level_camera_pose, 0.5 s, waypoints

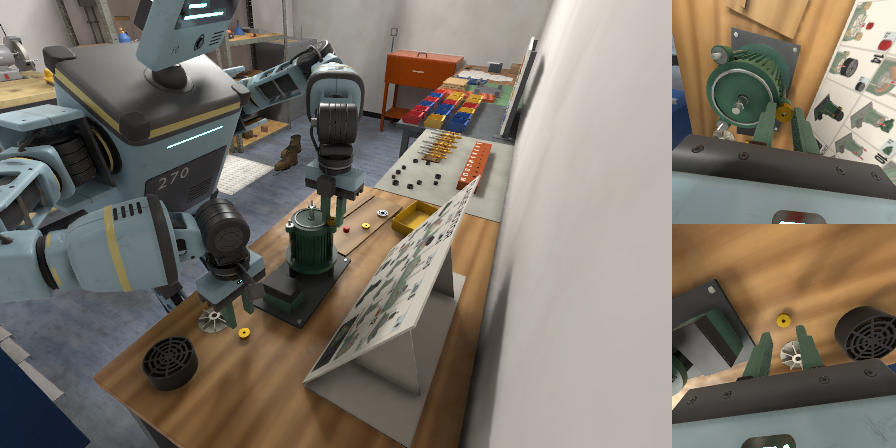R -166 510 405, 0 100 0, -58 0 -81, 32. L 8 400 579, -1 100 0, 88 0 -47, 22. Base. Camera 579, 2 58 81, 100 -4 0
R458628351500600500442500419032 L502600395499600500588500453022 B500500500

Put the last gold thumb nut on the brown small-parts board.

L502599395499600500588500453016
